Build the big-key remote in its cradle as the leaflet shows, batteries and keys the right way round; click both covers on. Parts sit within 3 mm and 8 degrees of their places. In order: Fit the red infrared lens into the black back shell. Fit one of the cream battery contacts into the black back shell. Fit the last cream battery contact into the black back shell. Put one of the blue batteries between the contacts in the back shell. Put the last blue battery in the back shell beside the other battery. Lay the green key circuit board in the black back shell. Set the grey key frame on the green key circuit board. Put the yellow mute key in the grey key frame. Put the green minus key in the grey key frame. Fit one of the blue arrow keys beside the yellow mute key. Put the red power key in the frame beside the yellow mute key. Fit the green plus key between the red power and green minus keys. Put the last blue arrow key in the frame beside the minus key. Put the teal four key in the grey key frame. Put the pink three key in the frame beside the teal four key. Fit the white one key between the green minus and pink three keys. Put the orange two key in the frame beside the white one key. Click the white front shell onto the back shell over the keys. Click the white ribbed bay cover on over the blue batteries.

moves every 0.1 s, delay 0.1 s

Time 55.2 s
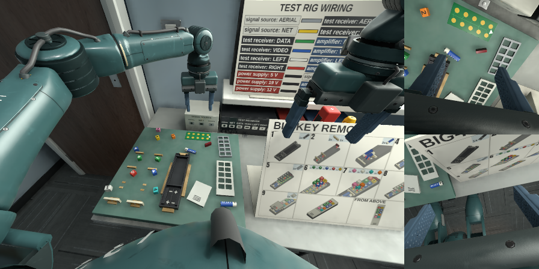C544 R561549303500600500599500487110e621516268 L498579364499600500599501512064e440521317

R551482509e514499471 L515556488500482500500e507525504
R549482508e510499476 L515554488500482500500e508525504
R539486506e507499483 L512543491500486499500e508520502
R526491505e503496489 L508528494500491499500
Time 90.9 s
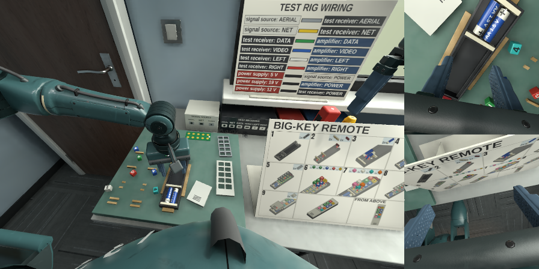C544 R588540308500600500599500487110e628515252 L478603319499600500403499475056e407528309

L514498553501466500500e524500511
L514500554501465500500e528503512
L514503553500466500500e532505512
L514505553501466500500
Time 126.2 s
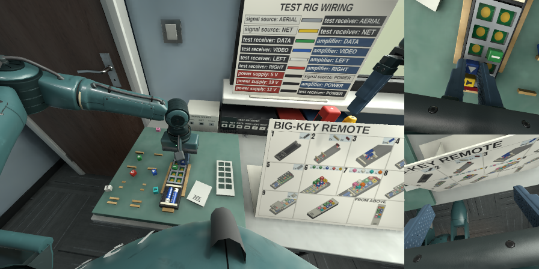C544 R588540307500600500599500487110e628515252 L482610331498600500401498512017e416528313

hold
L500500500500500500510
L500500500500500500507
hold
hold
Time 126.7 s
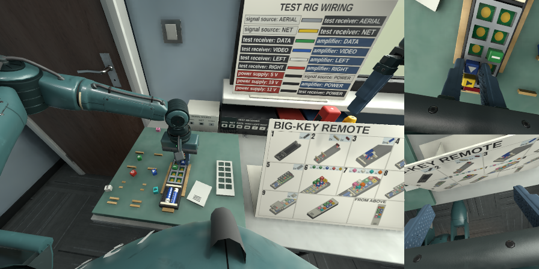C544 R588540307500600500599500487110e628515252 L482610331498600500401498512024e416528313

L500497500
L500491500
L494486499500501500500
L482484497500504500500
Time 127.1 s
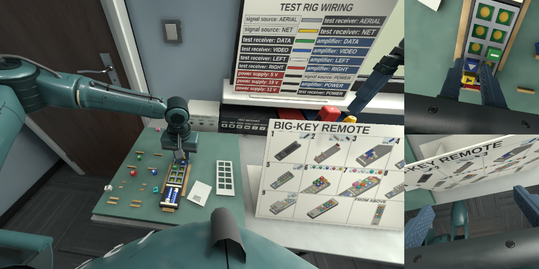C544 R588540307500600500599500487110e628515252 L482608331498600500401498512024e416527313

L469486494500507500500
L459489492500510500500e461492477
L453493491499511500500
L451497491499511500500
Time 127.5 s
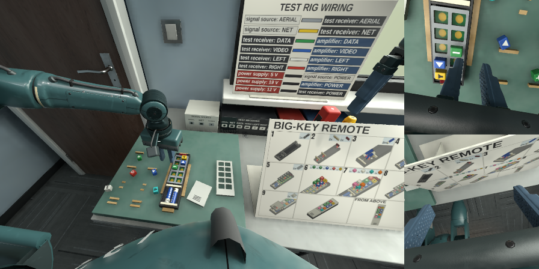C544 R588540308500600500599500487110e628515252 L467602328499600501403499524024e403524306

L450502491500512500500
L451506491500512500500
L456510492499510500500
L467512494499508501500
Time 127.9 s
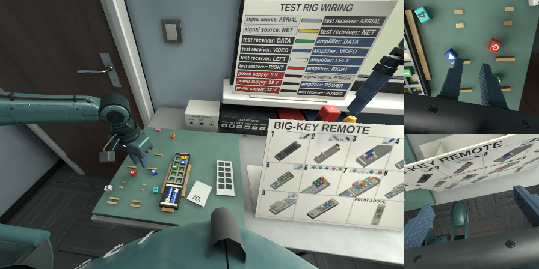C544 R588540308500600500599500487110e628515252 L446604324500600500409499541024e385528290

L480511496500505501500e491503487
L492506498
L498501500
hold
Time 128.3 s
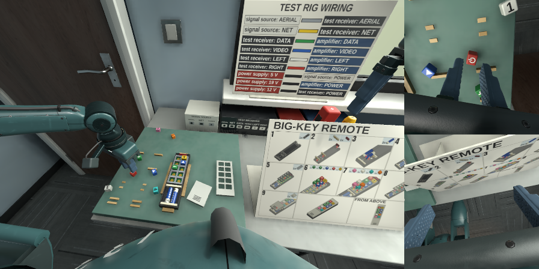C544 R588540307500600500599500487110e628515252 L438607322499600500411499546024e379530283

hold
L500507500
L500513501499501500500
L499514500
L500512500
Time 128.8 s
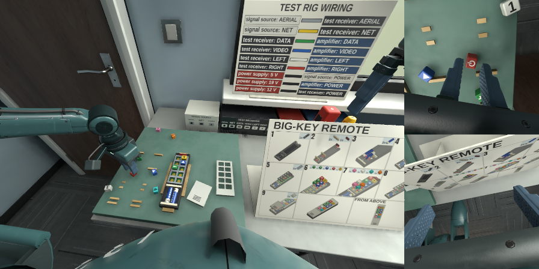C544 R588540307500600500599500487110e628515252 L438611323499600499412499547024e380531284

L500508500
L500505500
hold
L500500500501500500486
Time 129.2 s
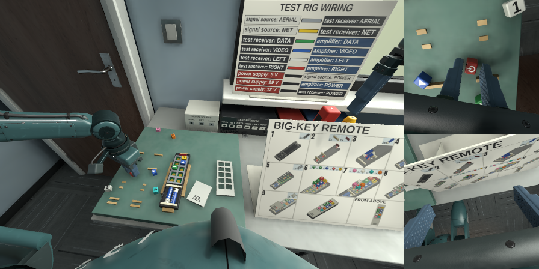C544 R588540307500600500599500487110e628515252 L438614323499600499412499547024e380532285

hold
L500500500500500500500
hold
L500499500
L500492500500500500495
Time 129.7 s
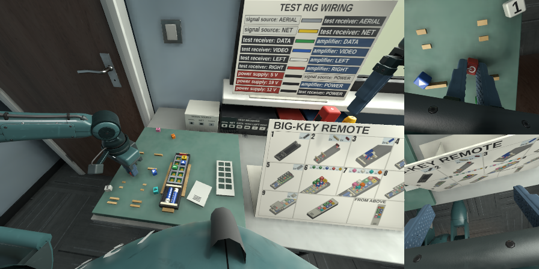C544 R588540308500600500599500487110e628515252 L438614323499600500412499547014e380532285

L500485500
L500480500
L501479500500498500500
L508482503500489500500
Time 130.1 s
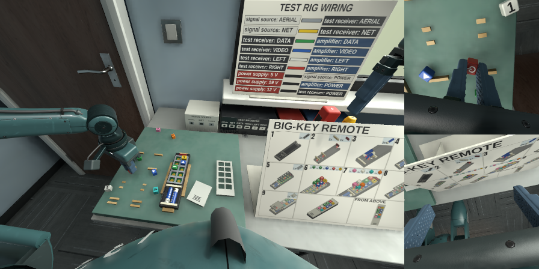C544 R588540308500600500599500487110e628515252 L438608323499600500412499547014e379531283

L515487506500479500500
L522490508500469500500e515489519
L527492510500461500500e521487524
L530494511500459500500
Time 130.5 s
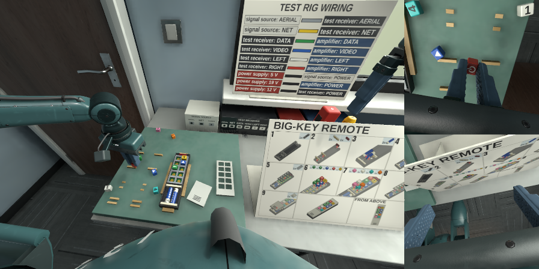C544 R588540307500600500599500487110e628515252 L444602325499600500402499519014e383528287

L529496510500459500500
L529498510500458500500
L529500510501458500500e525495521
L529502511501458500500e526495520
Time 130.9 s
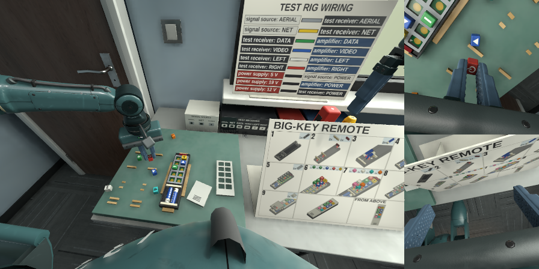C544 R588540308500600500599500487110e628515252 L457600330499600499410498457014e393524298

L529504511501458499500e528497519
L529507510500458499500e526499517
L528508510500459500500
L523509508500467500500
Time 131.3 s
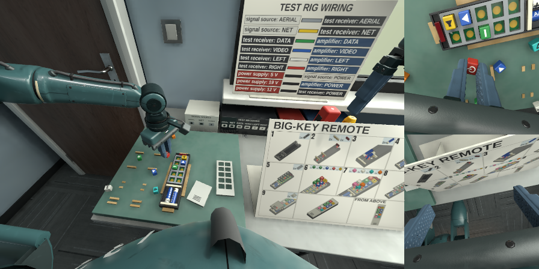C544 R588540307500600500599500487110e628515252 L470602334499600500453499412014e405523307

L516509506501477500500
L507507503501489500500
L502504501
hold
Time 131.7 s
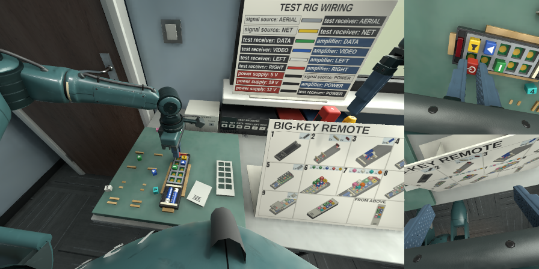C544 R588540307500600500599500487110e628515252 L477605337499600500487500401014e412525311

hold
hold
L500501500
L500503501501499499500
L500505501
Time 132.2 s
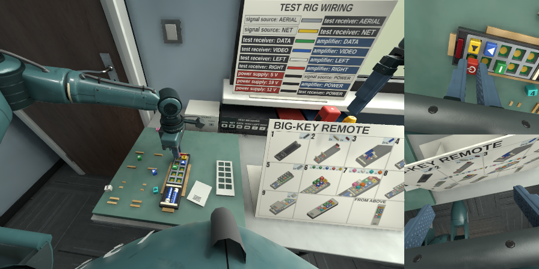C544 R588540307500600500599500487110e628515252 L477606337499600500488500401014e412525311

L499506501
L500506501
L500505500
L500505500
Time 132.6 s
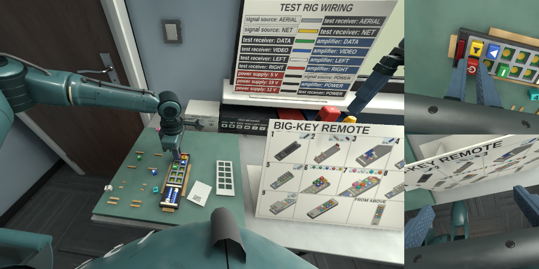C544 R588540307500600500599500487110e628515252 L477608337500600501488501401014e412526311

L500506500
L500505500
hold
hold
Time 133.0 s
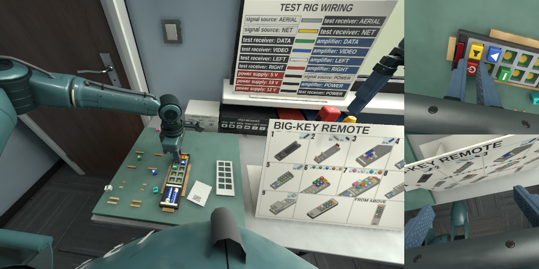C544 R588540307500600500599500487110e628515252 L477610337500600501488501401014e412527311

L500501500500500500510
L500501500500500500507
hold
hold
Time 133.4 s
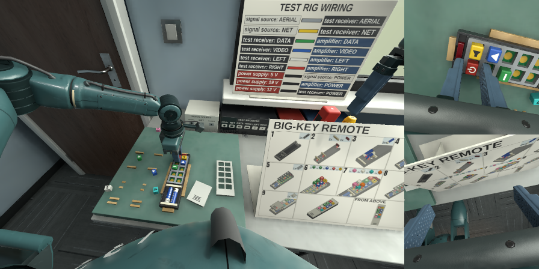C544 R588540307500600500599500487110e628515252 L477611337500600501488501401021e412528311

L500496500
L500491500
L492486501500497500506e493490495
L478484502500492500500e483487489
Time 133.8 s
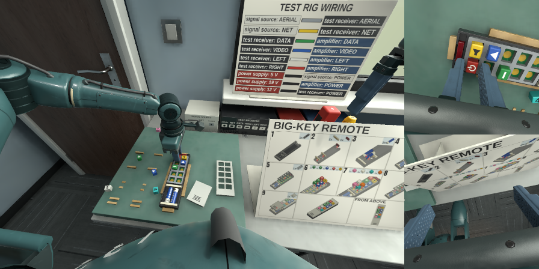C544 R588540307500600500599500487110e628515252 L477609337500600501488501401021e412527311

L463486503500487500500e470492482
L450490503500482500500e463497476
L443496504499479501500
L443504504499479501500
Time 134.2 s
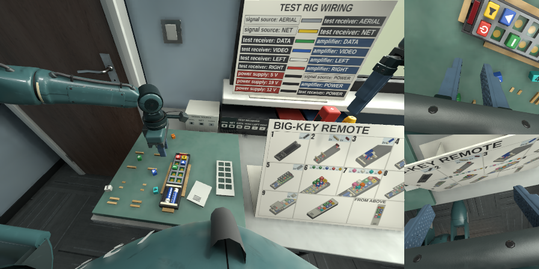C544 R588540307500600500599500487110e628515252 L462603338500600501508501400027e400523303

L450509504500481500500
L462512502500486500500
L477510502500492501500
L491506501
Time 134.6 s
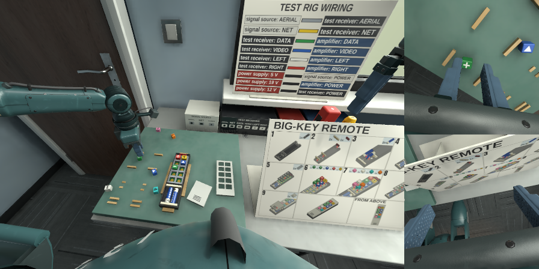C544 R588540308500600500599500487110e628515252 L441606340500600500534500406027e387527293

L499502500
L500500500500500500500
hold
hold
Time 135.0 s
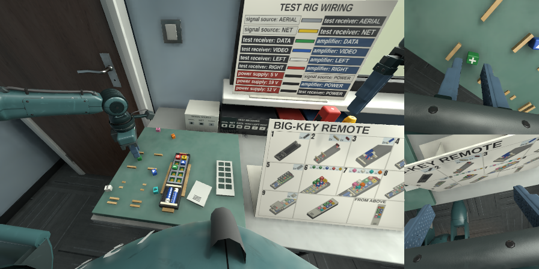C544 R588540307500600500599500487110e628515252 L438607340499600500537500407027e386528292

hold
L501506500
L501512499499499500500
L501513499e503502504
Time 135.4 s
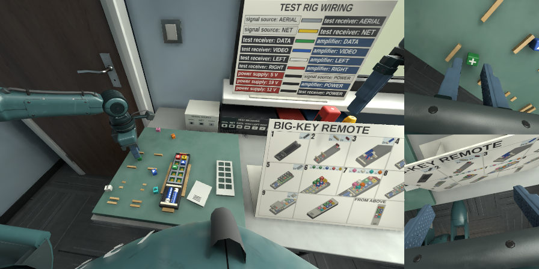C544 R588540308500600500599500487110e628515252 L438609340499600500537500407027e387528292

L500510500e503499503
L500508500e501500501
L500504500
L500502500
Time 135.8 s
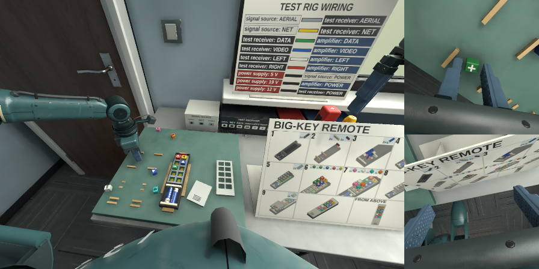C544 R588540308500600500599500487110e628515252 L438613340499600499538500408027e388528294

L500501500500500500486
L500500500
hold
hold
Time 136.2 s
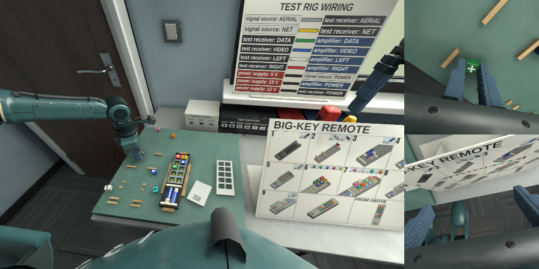C544 R588539308500600500599500487110e628515252 L438613340499600499538500408017e388529294

L500499500
L500492500500500500494
L500485500
L500480500
L502478499500498500500
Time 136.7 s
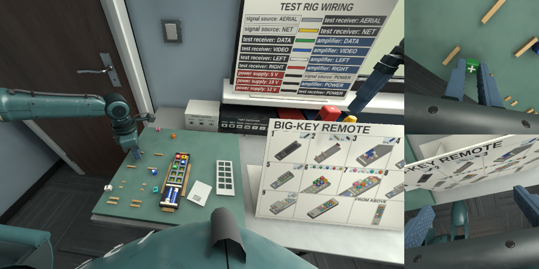C544 R588540308500600500599500487110e628515252 L438610340499600499538500407017e387528293

L514479497500489500500
L529484493500477500500
L544488490500466500500e522487519
L553493488500458500500e531486525
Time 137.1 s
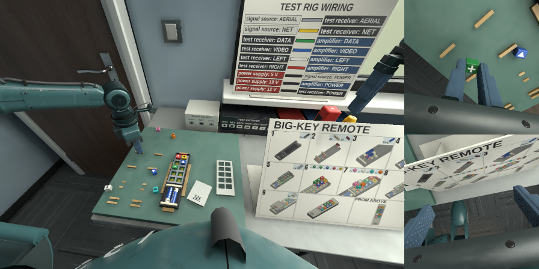C544 R588539308500600500599500487110e628515252 L445601338499600500554500416017e389524294

L556501488500455500500e536490527
L555507488500455500500e540495527
L544511490500464500500e534499521
L530512493500476499500e525502514
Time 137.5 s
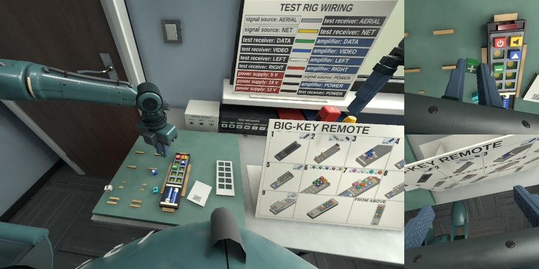C544 R588540307500600500599500487110e628515252 L471602333498600499596502472017e408520308

L515509497500487499500
L504505499
hold
hold
